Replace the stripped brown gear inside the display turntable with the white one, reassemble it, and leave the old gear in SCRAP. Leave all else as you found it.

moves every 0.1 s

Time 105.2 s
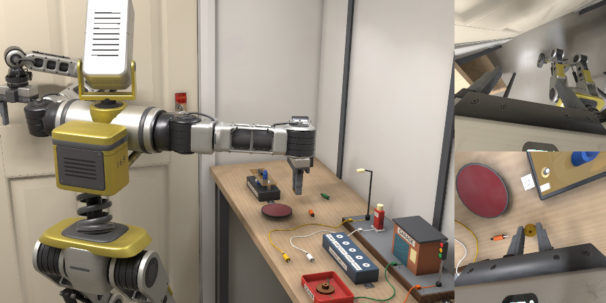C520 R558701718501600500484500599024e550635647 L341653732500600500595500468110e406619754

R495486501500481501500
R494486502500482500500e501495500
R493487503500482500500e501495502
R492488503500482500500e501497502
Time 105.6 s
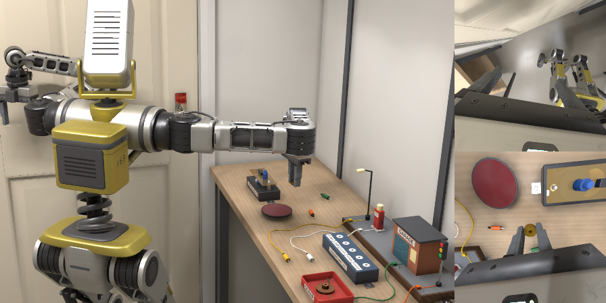C520 R556695719500600500457500590024e550633647 L341653732500600500595500468110e406618754

R490490503500482500500e500499502
R489490503500482500500e500499503
R488492503499482500500e500499504
R488493504500482500500e500499504
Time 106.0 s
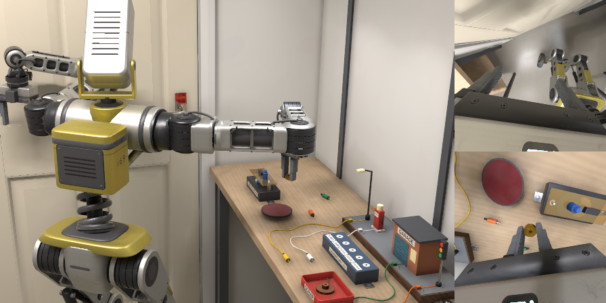C520 R551691720500600500434500575024e550633648 L341653732500600500595500468110e406618754

R487494505500481500500e500498504
R486495505500481500500e500498505
R486497505500482500500e500498505 Le500500499
R486499504500482500500
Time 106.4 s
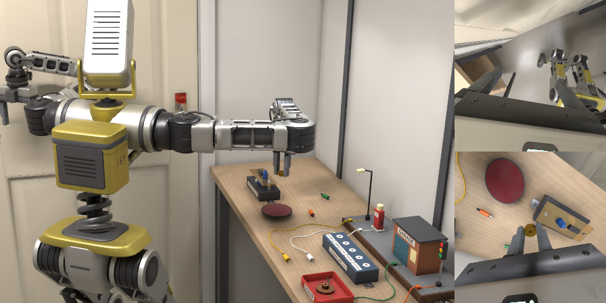C520 R546689722500600500417500556024e550632651 L341653732500600500595500468110e407618754

R486499505500482500500
R485500505500483500500
R484504505500486500500
R485508504500490500500
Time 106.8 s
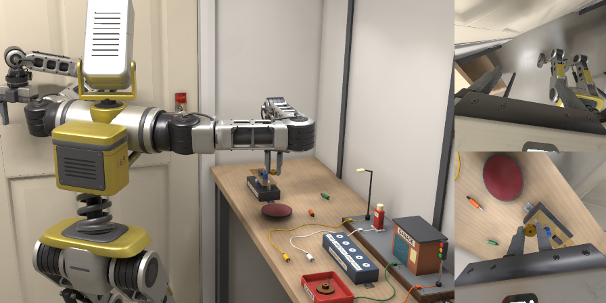C520 R539689725500600500405500531024e550632653 L341653732500600500595500468110e407618754

R491509503500494501500
R497508501
R500505500
hold
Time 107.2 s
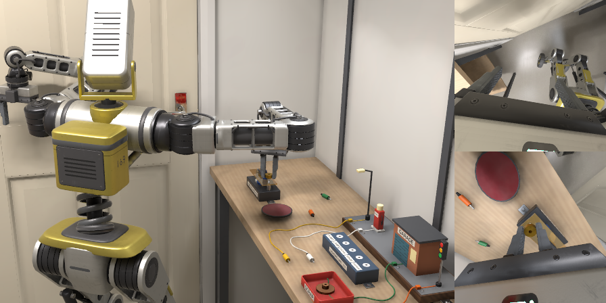C520 R536692725499600500403499525024e550633655 L341653732500600500595500468110e407618754

hold
hold
R500501499
R501503499500500499500
R501505499
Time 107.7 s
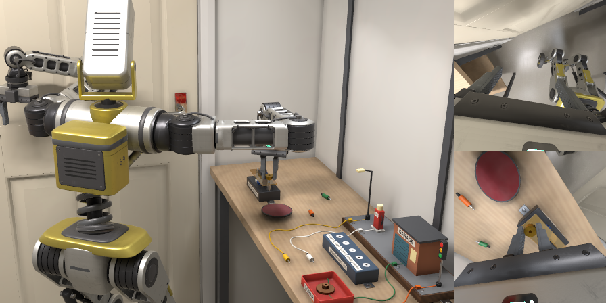C520 R536693725500600500403500526024e550633654 L341653732500600500595500468110e407618754

R500506500
R500506500
R500505500500503500500
R500502500500519500500
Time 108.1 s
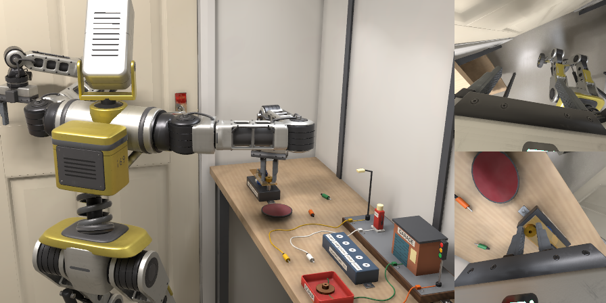C520 R536695725500600500405500531024e550633655 L341653732500600500595500468110e407618754

R500502500500536500500
R500502500500547500500
R501502500500553500500
R501502500500556500500
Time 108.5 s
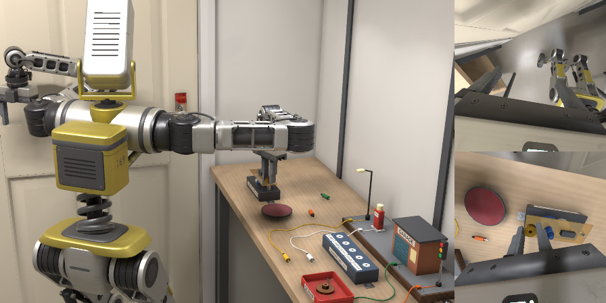C520 R536695725500600500448500585024e550634655 L341653732500600500595500468110e407618754

R501502499500557500500e501499500
R501502499500556500500
R501502499500556500500
R501502499500557500500
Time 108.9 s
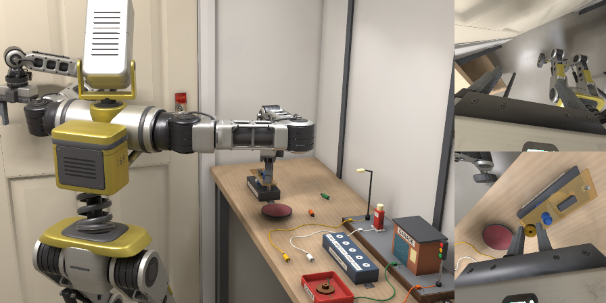C520 R536695725500600500528500596024e550634655 L341653732500600500595500468110e407618754

R501502499500557500500
R501501499500556500500e500497499 Le500501500
R501501499500556500500
R501501499500556500500
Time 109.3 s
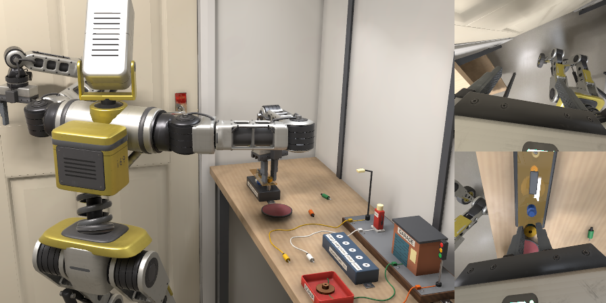C520 R536695725500600500590500544024e550633655 L341653732500600500595500468110e407618754

R501501498500556500500
R501501498500556500500
R500501498499556500500
R500501498499556500500
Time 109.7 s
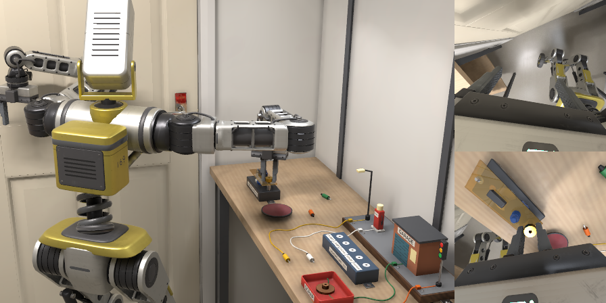C520 R536695725500600501593500463024e550634655 L341653732500600500595500468110e407618754

R500501498499556500500
R500501498499556500500e501498500
R500501498499556500500
R500501499500556500500
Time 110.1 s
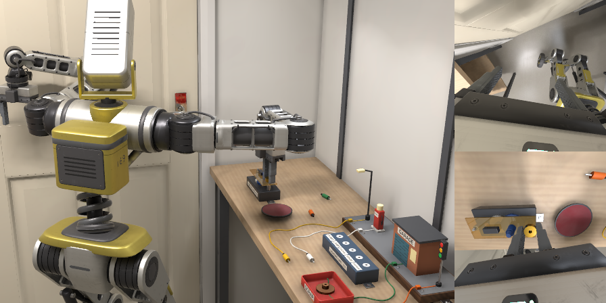C520 R537695725500600500544500410024e550633655 L341653732500600500595500468110e407618754

R500501499500556500500
R499501499500556501500
R499501499500555501500
R499501499500551500500e501498501
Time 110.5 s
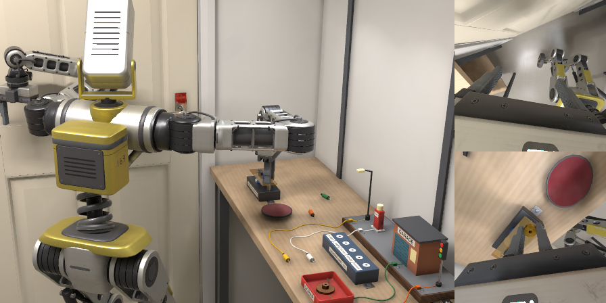C520 R537695725500600500455500411024e550634654 L341653732500600500595500468110e407618754

R500501499500543500500
R500501499500526501500
hold
hold
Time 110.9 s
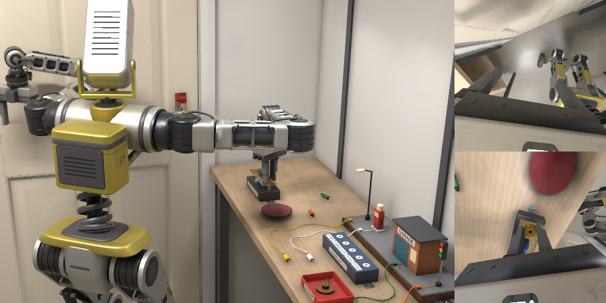C520 R536695725500600500429500429024e550634654 L341653732500600500595500468110e407618754

hold
R500501500500500500510
R500501500500500500507
hold
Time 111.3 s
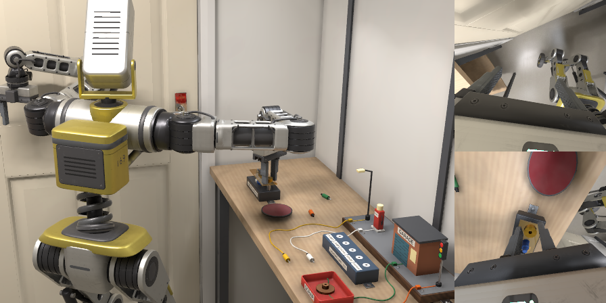C520 R537696725500600500429500430031e550634654 L341653732500600500595500468110e407618754

hold
R500500500500490500500
R500500500500472500500
R500500500500458500500
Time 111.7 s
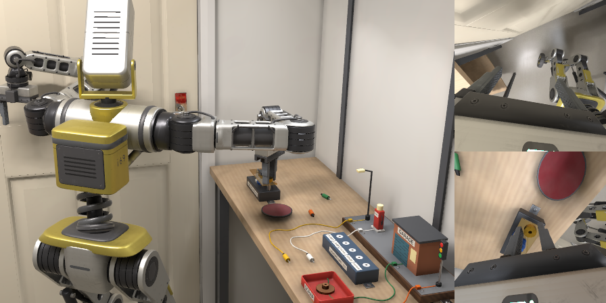C520 R536696725500600500451500413031e550634654 L341653732500600500595500468110e407618754

R500500500500450500500
R500500500500446500500
R500500500500444500500e500497501 Le500500499
R500500500500444500500
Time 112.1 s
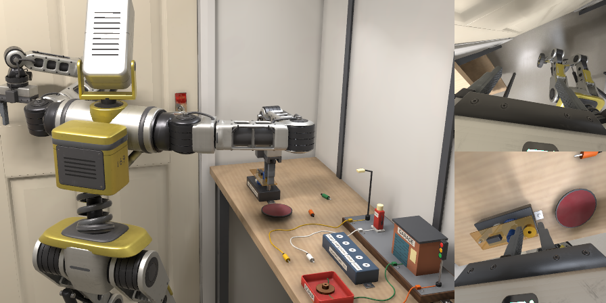C520 R536696725500600500529500404031e550633655 L341653732500600500595500468110e407618754

R500499500500445500500
R500500500500445500500
R500500500500444500500
R500500500500444500500
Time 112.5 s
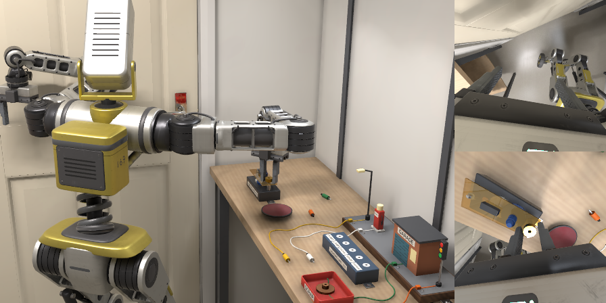C520 R536696725500600500590500457031e550634655 L341653732500600500595500468110e407618754

R500500500500445500500
R500500500500445500500e501498500
R500500500500444500500
R500500500500444500500
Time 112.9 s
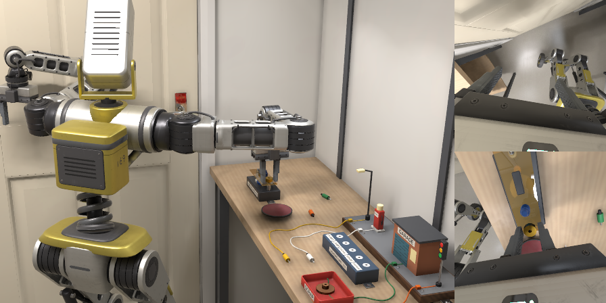C520 R536695725500600500593500538031e550633655 L341653732500600500595500468110e407618754

R500500500500445500500
R500500500500445500500
R500500500500444500500
R500500500500444500500e500497500 Le500501500
